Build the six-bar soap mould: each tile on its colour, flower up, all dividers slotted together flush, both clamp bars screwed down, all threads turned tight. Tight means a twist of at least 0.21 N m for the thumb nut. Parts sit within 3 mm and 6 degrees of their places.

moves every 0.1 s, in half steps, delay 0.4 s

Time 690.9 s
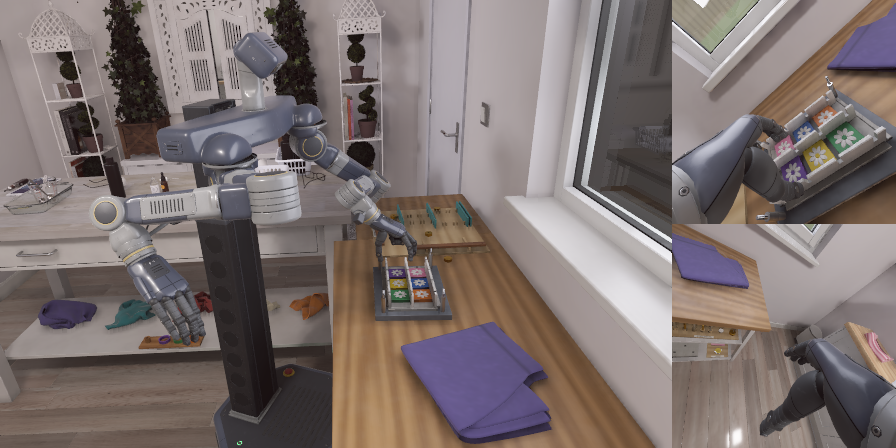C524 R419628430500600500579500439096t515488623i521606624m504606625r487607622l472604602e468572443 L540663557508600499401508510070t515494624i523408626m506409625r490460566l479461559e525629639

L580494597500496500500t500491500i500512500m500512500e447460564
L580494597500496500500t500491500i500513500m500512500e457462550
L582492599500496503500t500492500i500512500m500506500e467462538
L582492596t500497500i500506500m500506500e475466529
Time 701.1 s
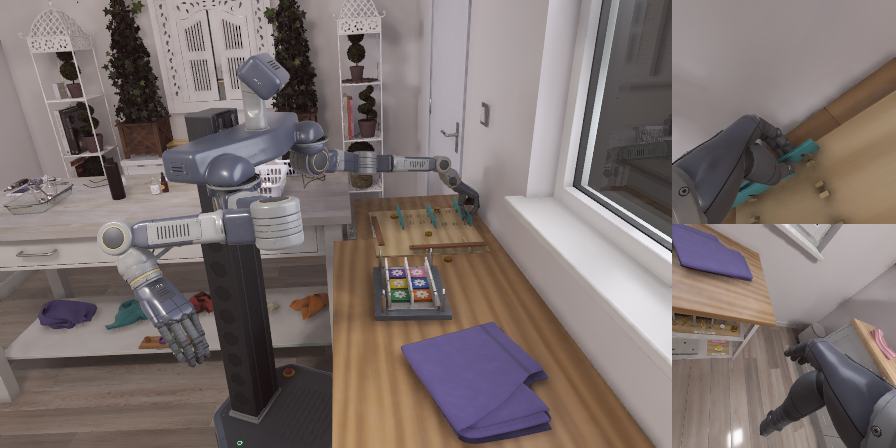C524 R419641430500600500579500439096t515488623i521606624m504606625r487607622l472604602e468585443 L623681669500600500400500500005t515463625i524443626m506443625r490460566l479461559e521621661

Lt503478490i497511495m499509495l501500497
Lt502478491i497512495m499510495r500500497
Lr500500497l501499498
Ll500500498
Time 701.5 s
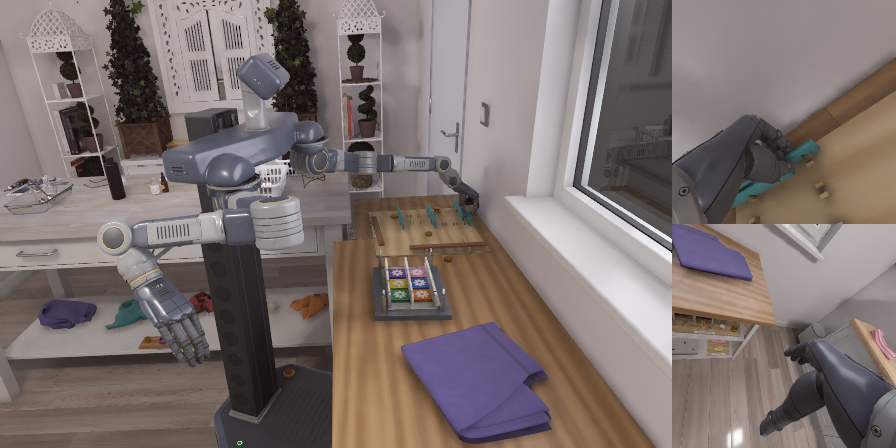C524 R419641430500600500579500439096t515488623i521606624m504606625r487607622l472604602e468585443 L623681669500600500400500500002t515462625i524445626m506445625r490460565l479461559e521621661

Lr500500497l500500498
hold
Lr499500497l500499498
hold
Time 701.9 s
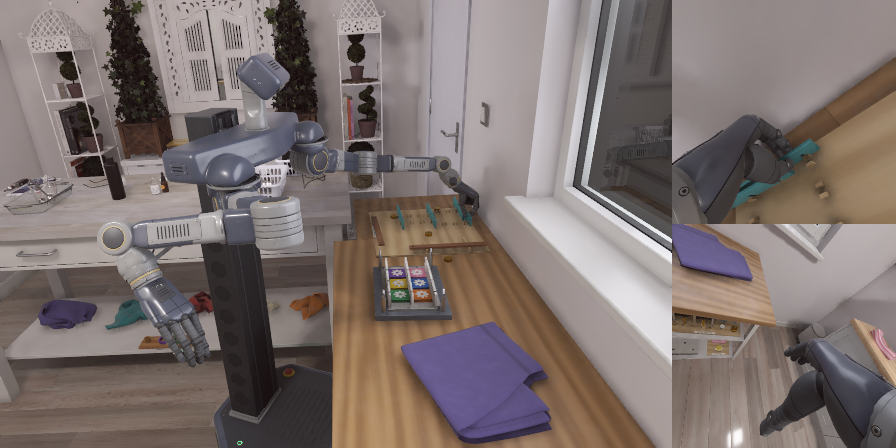C524 R419641430500600500579500439096t515488623i521606624m504606625r487607622l472604602e468585443 L623681669500600500400500500001t515461624i524445626m506445625r491460562l479461556e521621661

hold
L497492500r500499499l500499498
L497484500
L497472500e501480507
L497464500r500499499l500499499
L499458501
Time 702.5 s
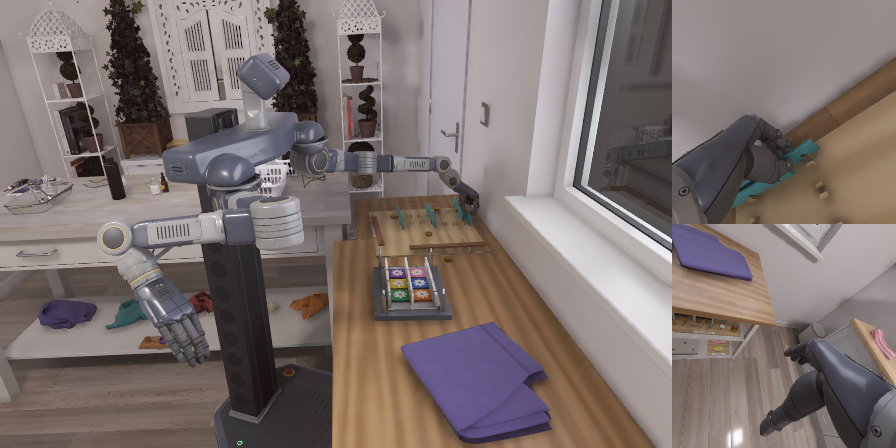C524 R419641430500600500579500439096t515488623i521606624m504606625r487607622l472604602e468585443 L623681669500600500400500500001t515461624i524445626m506445625r490460558l478460553e521621661

L499460499
L499468499r500498499
L496478498
L488476492500504500500
